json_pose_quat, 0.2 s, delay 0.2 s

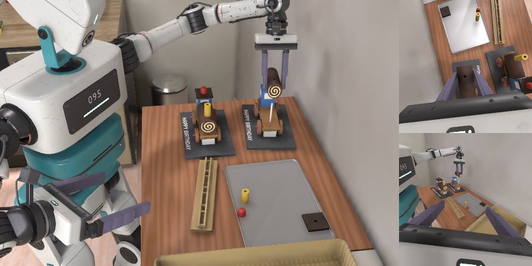R 400 -222 319, 21 91 -35, 98 -21 4, 128. L 463 487 216, 15 -26 -96, -88 -48 -1, 48. Base. Camera 846 -671 929, -40 69 -60, 87 49 -2
{"right": {"position": [0.400, -0.222, 0.319], "rotation": [0.346, -0.631, -0.524, -0.455], "gripper": 0.128}, "left": {"position": [0.463, 0.487, 0.216], "rotation": [0.073, 0.849, -0.507, 0.131], "gripper": 0.048}, "base": [0.000, 0.000, 0.000]}

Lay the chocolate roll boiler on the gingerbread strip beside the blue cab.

{"left": {"position": [0.459, 0.498, 0.185], "rotation": [0.076, 0.849, -0.506, 0.128], "gripper": 0.047}}
